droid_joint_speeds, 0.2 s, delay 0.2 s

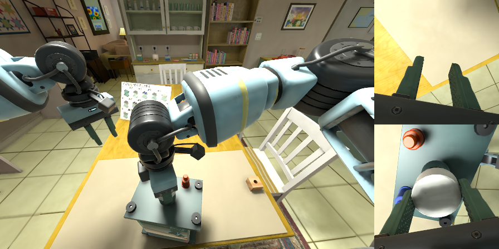R joints 133 7 -99 111 -72 77 -6, 338 38 277, 0 0 -100, -97 -26 0, 59. L joints 123 44 -83 104 -78 103 -74, 469 215 352, 0 0 -100, -70 71 0, 35. Torso joints 452. Base. Camera 172 -8 618, 78 -7 -62, -9 -100 0

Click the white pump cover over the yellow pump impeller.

[-0.01, -0.02, -0.03, 0.00, -0.03, -0.01, 0.02, 0.56, 0.00, -0.01, 0.00, 0.00, 0.00, 0.00, 0.00, 0.68, 0.000, 0.000, 0.000, 0.00]
